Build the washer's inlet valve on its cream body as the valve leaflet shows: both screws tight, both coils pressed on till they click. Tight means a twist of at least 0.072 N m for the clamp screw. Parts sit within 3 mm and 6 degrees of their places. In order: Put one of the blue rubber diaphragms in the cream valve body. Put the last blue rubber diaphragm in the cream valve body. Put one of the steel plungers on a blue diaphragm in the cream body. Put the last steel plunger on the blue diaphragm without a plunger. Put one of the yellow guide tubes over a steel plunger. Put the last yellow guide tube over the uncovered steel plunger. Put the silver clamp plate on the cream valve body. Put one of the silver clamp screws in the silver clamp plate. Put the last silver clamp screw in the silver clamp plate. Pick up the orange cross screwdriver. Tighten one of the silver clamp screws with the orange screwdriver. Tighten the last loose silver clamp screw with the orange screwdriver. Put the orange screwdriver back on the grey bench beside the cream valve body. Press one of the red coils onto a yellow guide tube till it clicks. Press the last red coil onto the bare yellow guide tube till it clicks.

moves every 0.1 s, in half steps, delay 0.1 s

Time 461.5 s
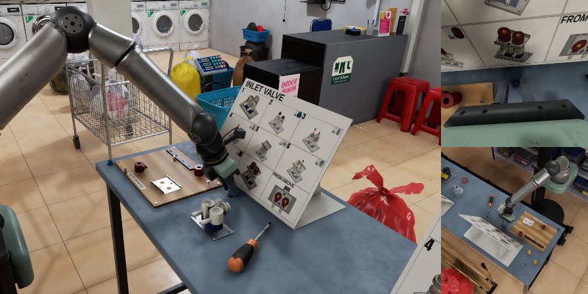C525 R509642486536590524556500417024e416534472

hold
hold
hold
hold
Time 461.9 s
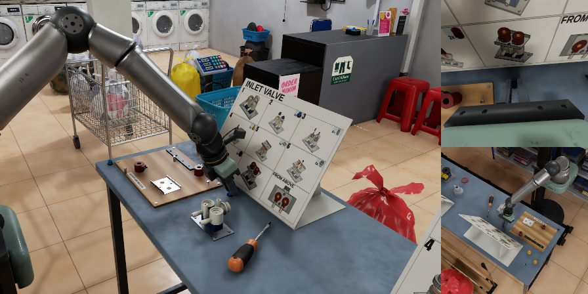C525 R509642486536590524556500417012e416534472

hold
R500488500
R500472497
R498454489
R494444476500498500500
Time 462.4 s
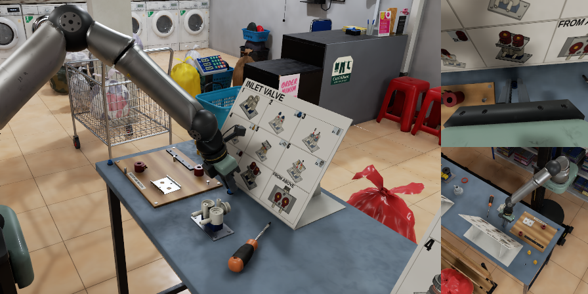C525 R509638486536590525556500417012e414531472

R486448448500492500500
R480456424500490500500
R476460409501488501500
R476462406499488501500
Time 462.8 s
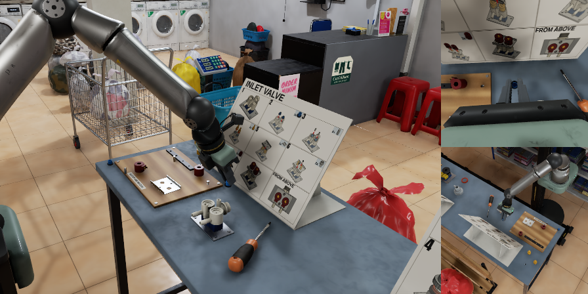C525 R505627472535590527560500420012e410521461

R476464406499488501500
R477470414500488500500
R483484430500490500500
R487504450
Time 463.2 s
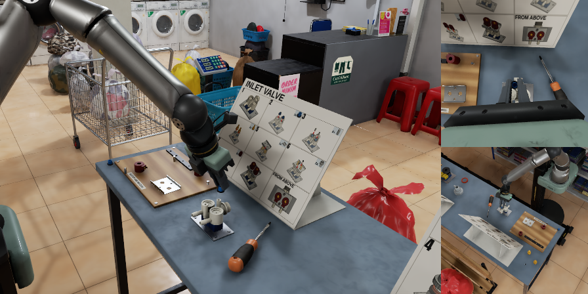C525 R500620452533590530567500426012e409515450

R492526473501498501500
R496536490500498500500
R500530500
R501518501
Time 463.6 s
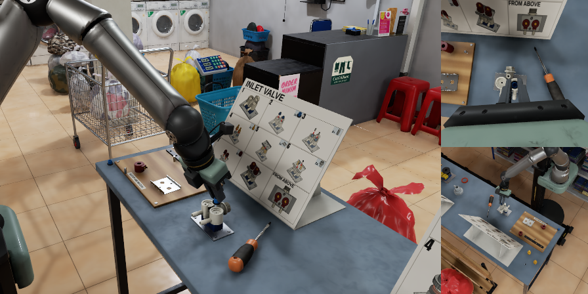C525 R499625447531590530569500428012e412517449

R500510500
R500504500
hold
hold
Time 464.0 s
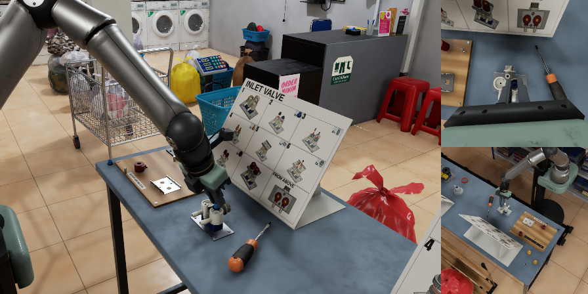C525 R499627447532590530569500428012e413517449

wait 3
R500506500
R499510499
R499512499
R500512500
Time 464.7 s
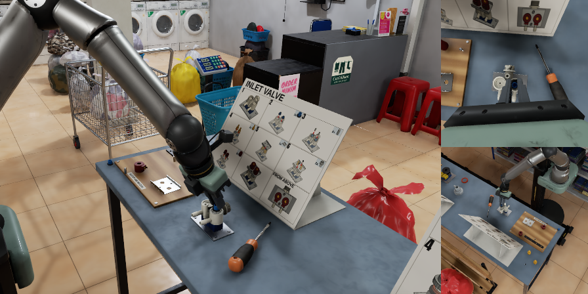C525 R499629447532590530569500428012e413518449

R499508501
R499502501
R500502500
R500502497
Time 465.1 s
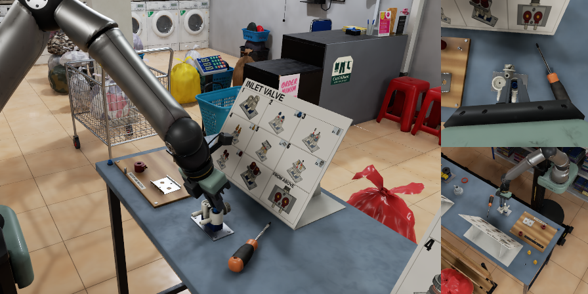C525 R499630447532590530569500428012e414518449

R501504499
R503502500
R501502501
R499502501
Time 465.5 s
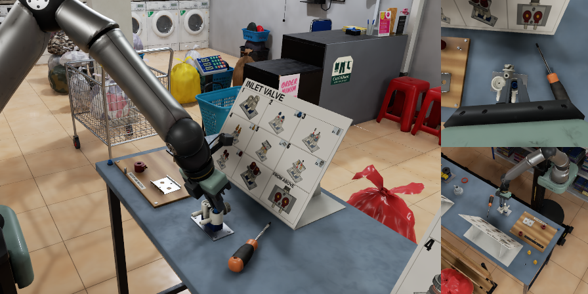C525 R499630447532590530569500428012e414519449

hold
hold
R499502501501500501515
R499502501501500501506
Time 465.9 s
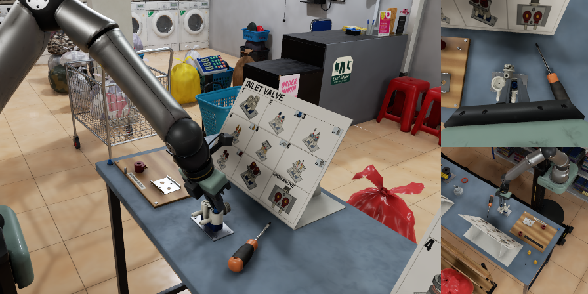C525 R499630447532590530569500428014e414518449

hold
hold
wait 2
R500486500
R499472501
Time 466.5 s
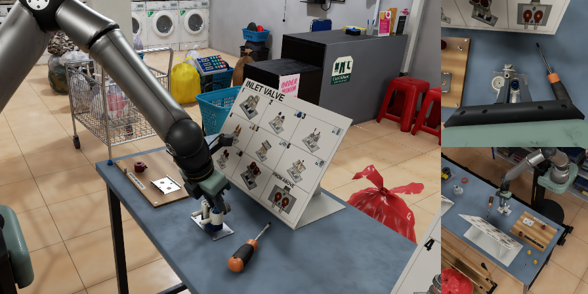C525 R499630447531590530569501428017e414518449

R491460508
R480458520
R459474542499500501500
R438494560
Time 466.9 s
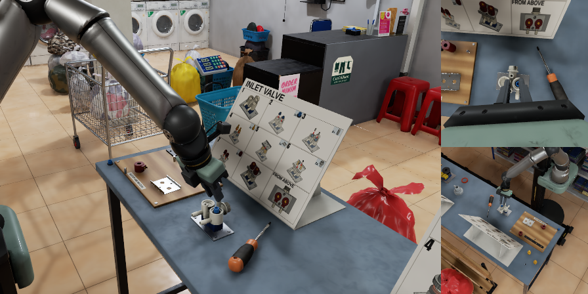C525 R495621450532590530569500427017e405513449

R428506572499498501500
R425508575499498501518
R425510575
R423510573
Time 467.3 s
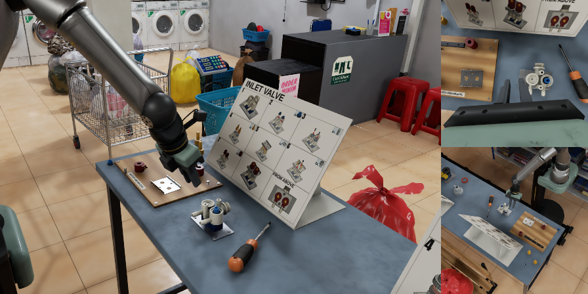C525 R479623466530590530570500428036e393508451

R423510573
R425510575499498501500
R425510575
R425510575
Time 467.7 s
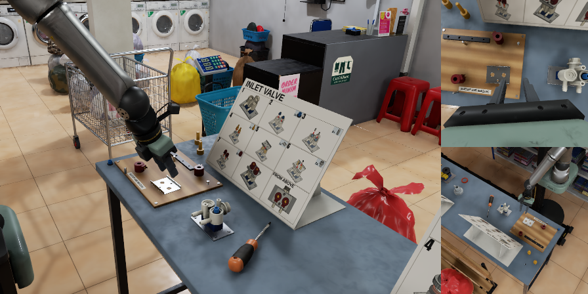C525 R462625483530591529570500429035e383505453

R425510572499500501500
R426510574
R425510575500498503500
R423510573
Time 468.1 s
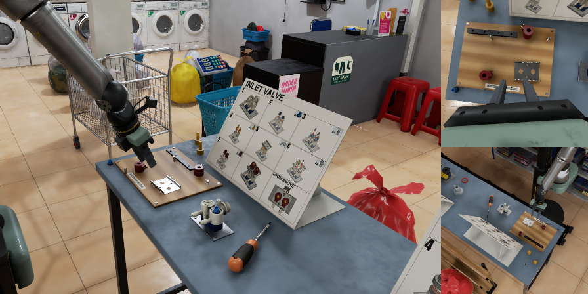C525 R447627497530591529570500429035e376505457

R426510574
R425510575499498501500
R425510575
R426510574e440520538
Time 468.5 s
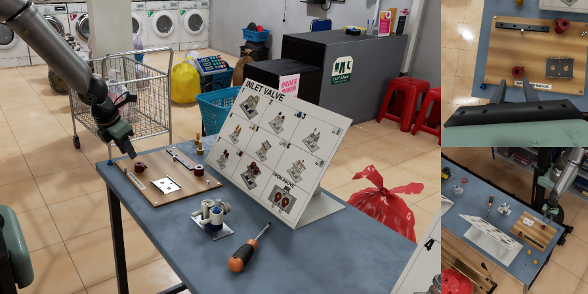C525 R428629516528592528571500430035e360508467

R435514566e450522534
R446520553e461522532
R468524531
R490526509
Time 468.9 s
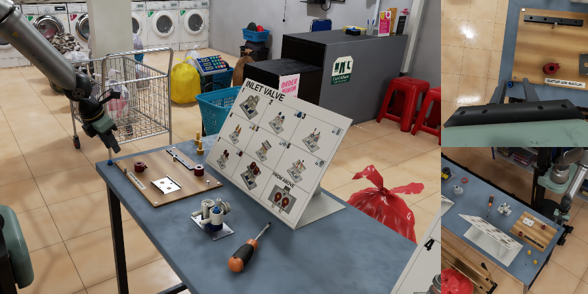C525 R414633529528592528571500430035e352513473

R500516500
hold
hold
hold
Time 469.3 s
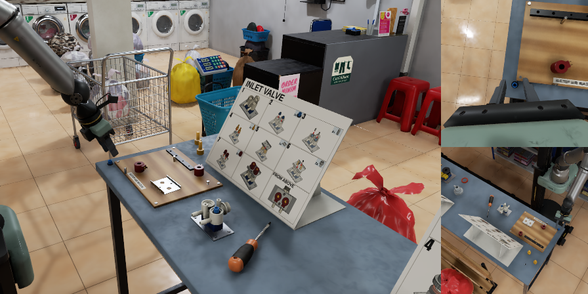C525 R414636529528592529571500430035e354513474

R500500500499500501500
hold
hold
hold
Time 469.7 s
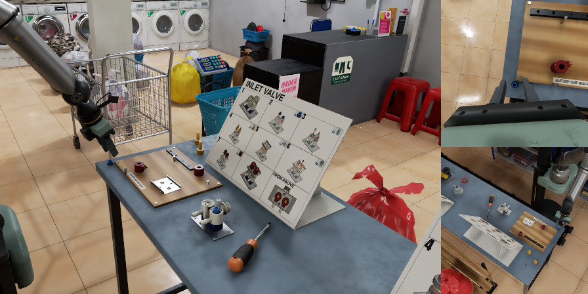C525 R414636529527592528571500430035e353513475

hold
R500508500500500500488
R499516499
R497524500
R496526498
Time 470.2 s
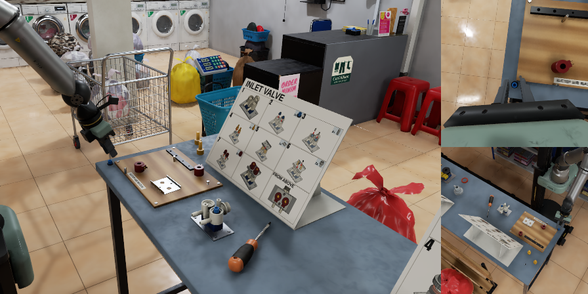C525 R414638529527592528571500430023e354514475

R497520497
R499512499
R499506501
hold
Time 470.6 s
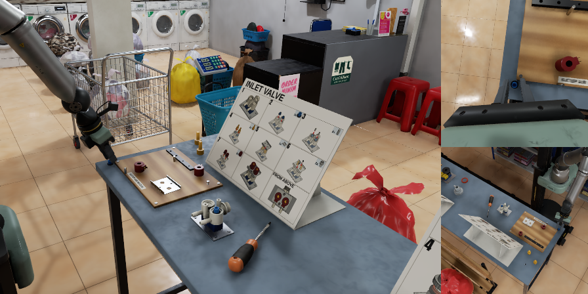C525 R413642529527592528571500430023e358515477

hold
R501500499500498500483
hold
R500500500
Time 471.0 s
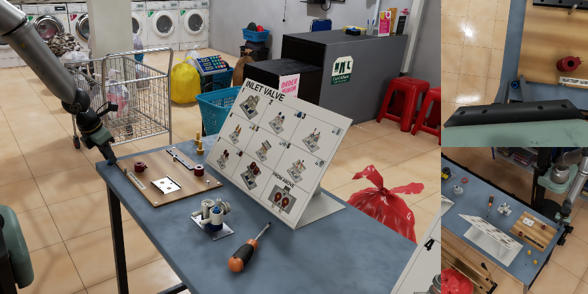C525 R413642529527592528572500430011e359515477

hold
hold
hold
R500488500
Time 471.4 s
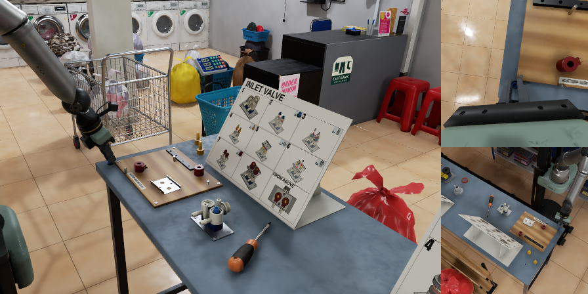C525 R413642529527592528572500430012e359515477

R501474499
R507460493500502500500
R516454485500504500500
R536462465500506500500
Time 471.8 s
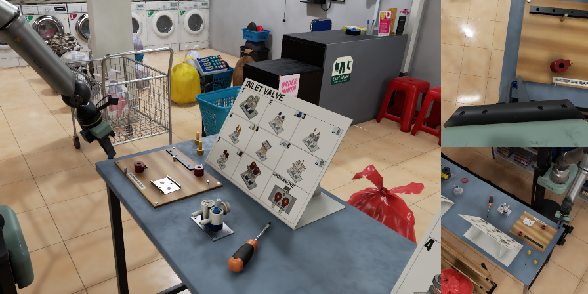C525 R414636528527592528571501430012e355513474

R557476447500508500500
R569486436500510500500
R572490433500510500500
R572492433499510501500
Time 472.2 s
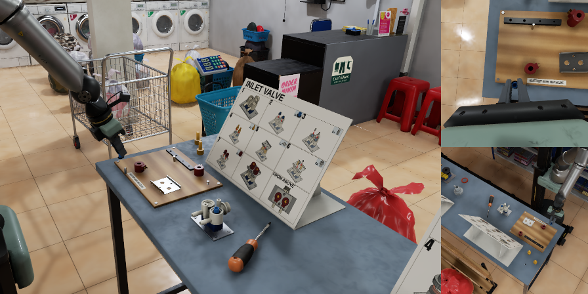C525 R429630514529592526566501425011e362508467

R573492432497510500500
R573490432499510499500
R573490432500510500500e548494476
R573490432500510500500
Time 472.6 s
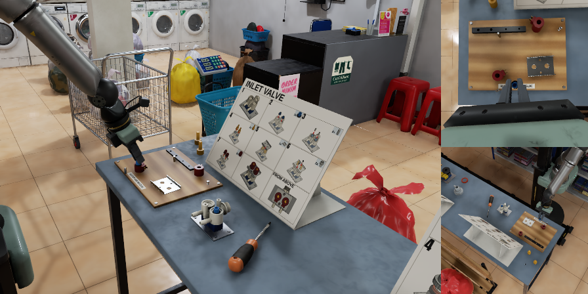C525 R446628499531592523560500420011e372507463

R573490432500510500500
R573490432500510500500
R573492432500510500500
R571492432499510499500
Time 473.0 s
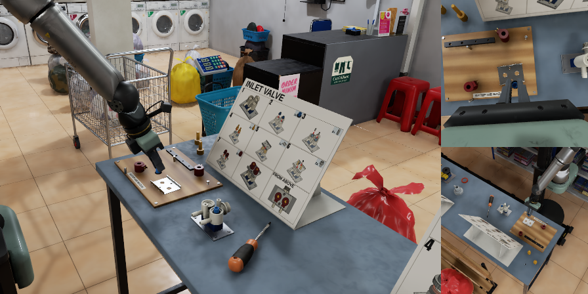C525 R460626486532592521554501416011e379507460

R572492431499512499500
R573490432500512500500
R573490432500510500500
R573490432501510499500
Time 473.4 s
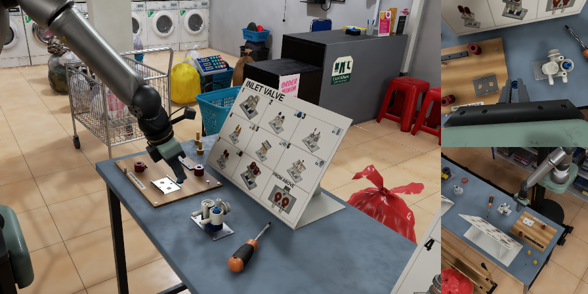C525 R479624469534592518546500411011e391511460

R572492433501510499500
R563500441499508499500
R548508455499506499500
R527518476
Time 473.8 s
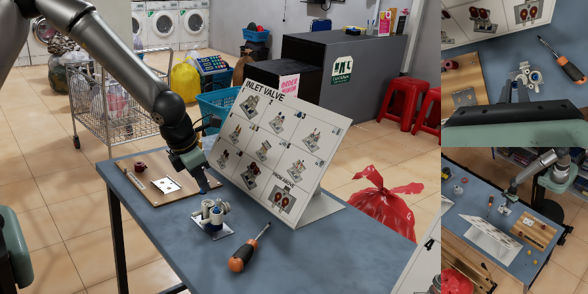C525 R493624456535592516541500409011e401515460

R507522493
R499514501
hold
R500500500
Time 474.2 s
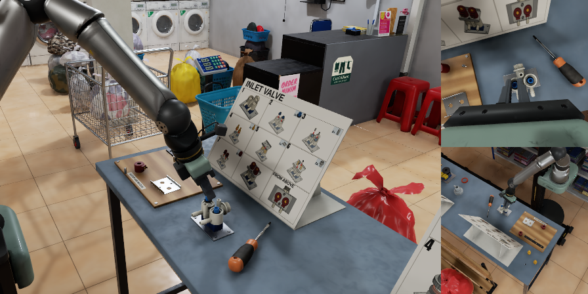C525 R494627455536592516540500408011e404516460

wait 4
R500506500
R500510500
R500512500
R500512500
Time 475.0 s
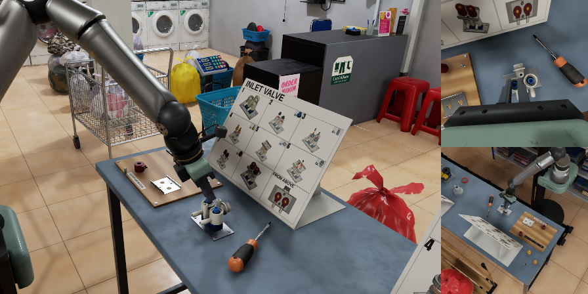C525 R494629455536592516540500408011e405517460

R500508500
R499504501
R499502499
R500502497
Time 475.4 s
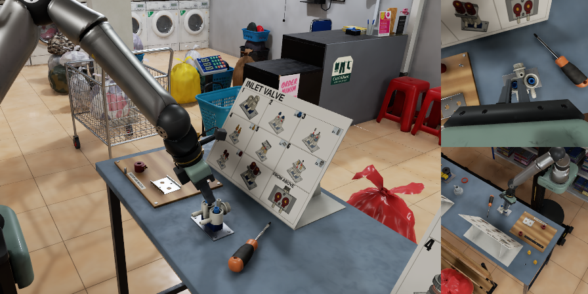C525 R494630455536592516540500408011e405517460

R501502499
R503502500
hold
R500504500
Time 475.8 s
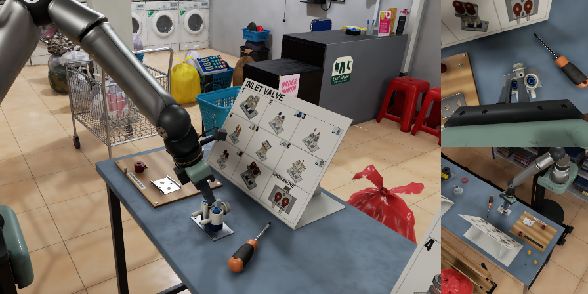C525 R494630455536592516540500408012e405517460

hold
hold
R500504500500500500514
R500504500500500500506
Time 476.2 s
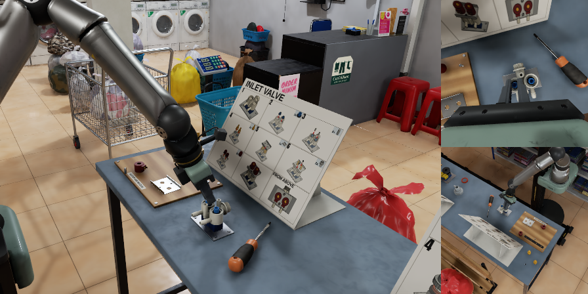C525 R494630455536592516540500408014e405517460

hold
hold
hold
hold
R500488500
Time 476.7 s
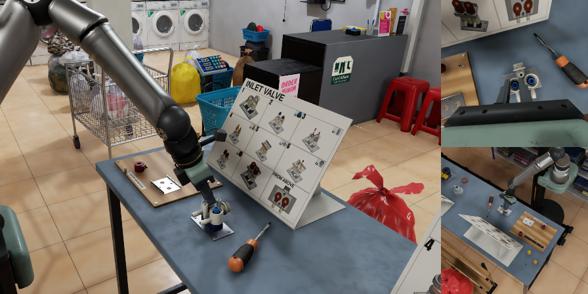C525 R494630455536592516540500408018e406518460

R499474501
R494462505
R485456513
R466470531500498500500
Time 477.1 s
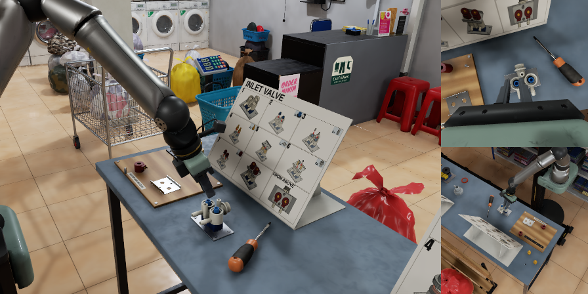C525 R492623456536592516540500408018e400514459

R443492548500496503500
R431506558499494501500
R428508564500494500510e449478497
R427510565500494500500
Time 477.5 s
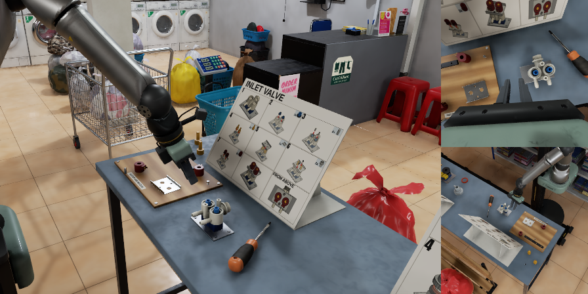C525 R478622469535592517544500410028e389510460

R425512564500494500500
R424512565500494500500
R427510565499494501500
R427510565500494503500
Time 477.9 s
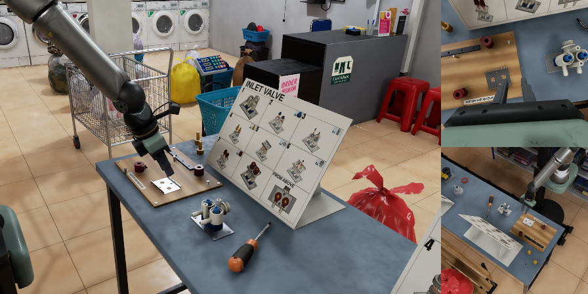C525 R461625483534592519548500412028e378507461

R425510566501494501500
R425510564500494500500
R425510564500494500500
R427510565500494500500
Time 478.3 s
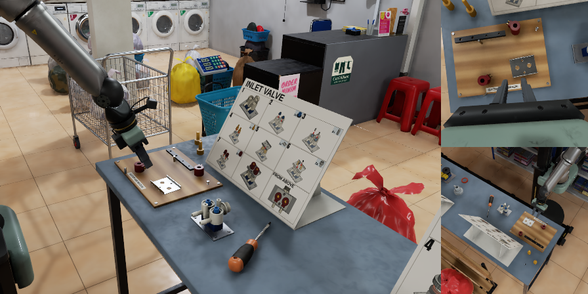C525 R444627498533592520552500415028e367507464

R430512562500494500500
R439518554500496500500
R452522542500496500500
R473524524
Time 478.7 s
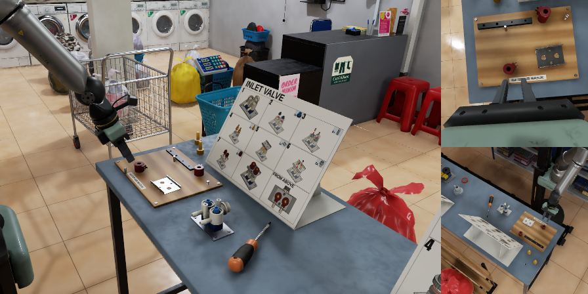C525 R431631509532592521555500416028e358510469

R491524508
R500514500
hold
hold
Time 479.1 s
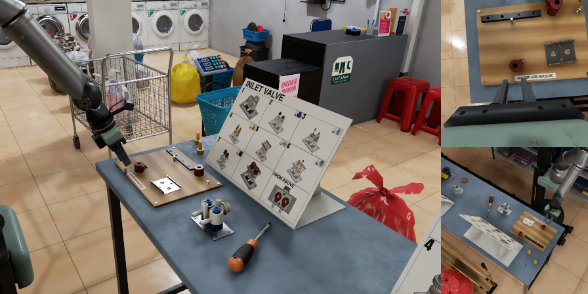C525 R429634510532592521555500417028e360510470

hold
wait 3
R501502499
hold
hold
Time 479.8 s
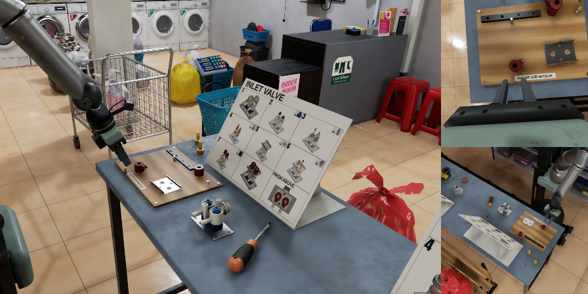C525 R430634510532592521555500417028e360510470

hold
R500506500500500500491
R500516500
R500524500
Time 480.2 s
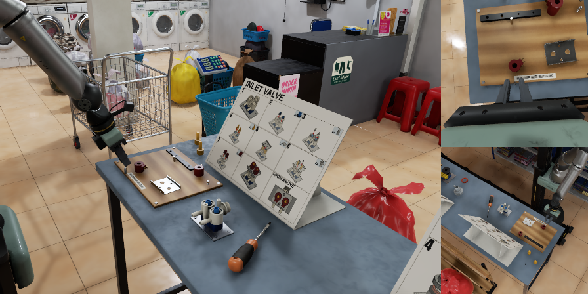C525 R430635510532592522555500417019e361510470

R500526500
R500520500
R501512499
R499506499
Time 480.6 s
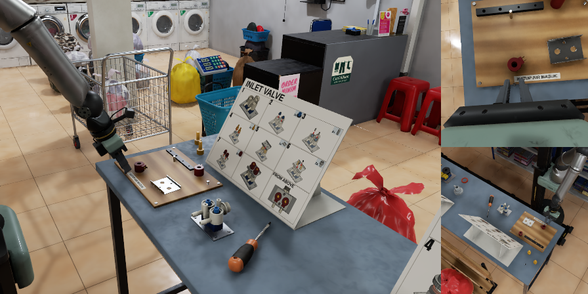C525 R430640510532592521555500417019e367511472

hold
R500500500
R501500499501500501488
R500500500
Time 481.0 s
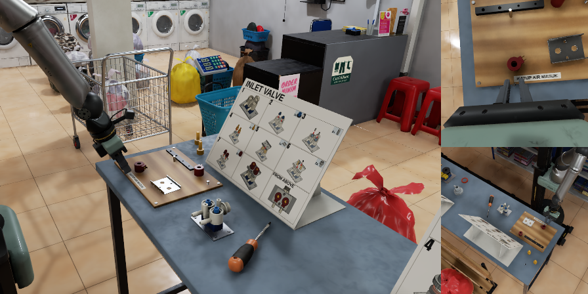C525 R430641510532592522555501417006e368511471

hold
hold
R500500500500500500497
hold
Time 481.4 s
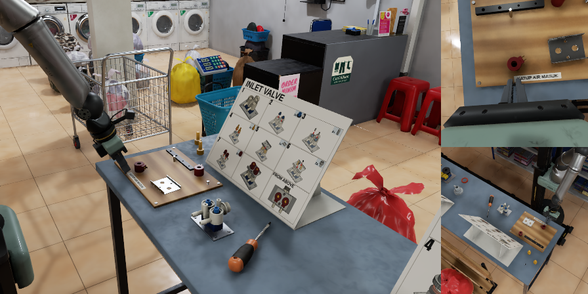C525 R430641510532592522555501417005e368511471

R500500500
R500500500500500500507
hold
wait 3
R500486500
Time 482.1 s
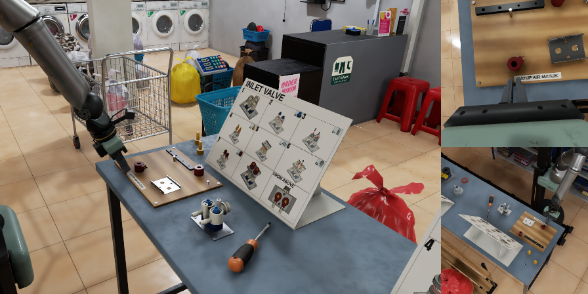C525 R430641510532592522555501417006e368511471

R503472497
R509458492
R521452481497504500500e468488483
R542462460497508500500e498488480
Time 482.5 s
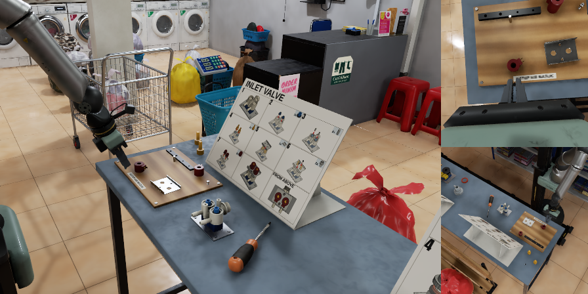C525 R431633509532592522555501417006e361509468

R566478442500510500500e528490480
R576486432500510500500
R576488429500510500500
R576488429500512500500
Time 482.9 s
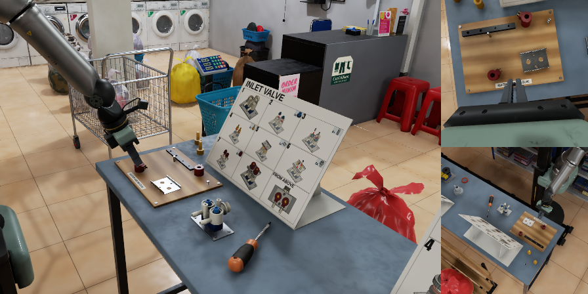C525 R445628496533593519549500413006e369507464

R578488428500512500500
R575488428500512500500
R577488427500512500500
R578490428499510499500
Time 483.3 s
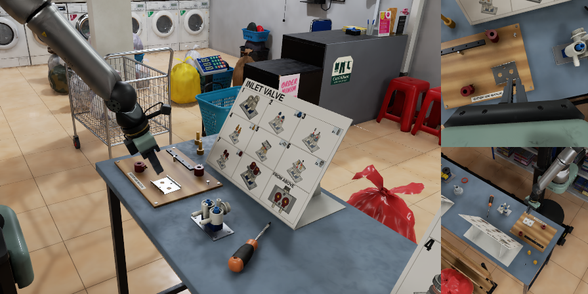C525 R463626480534593516540501409006e380508462

R578490428499510499500
R576488429500512500500
R578488428500512500500e554516492
R576488429499512499500
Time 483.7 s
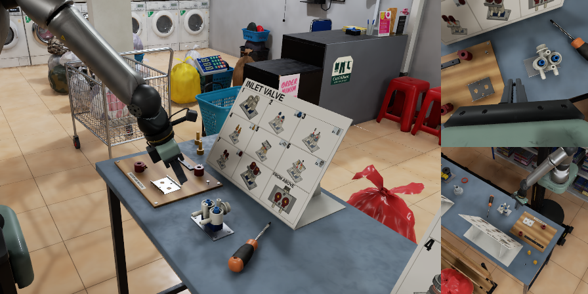C525 R480623464535593513533500405006e392512462

R574490429500512497500
R567496437501510499500
R555506448500508500500
R531516472
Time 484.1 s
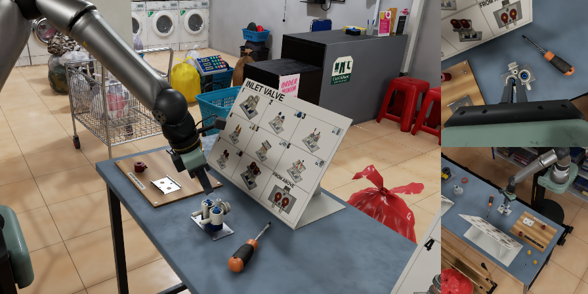C525 R495622450537592510525501403006e401515461

R509522492
R501516499
R500506500
hold
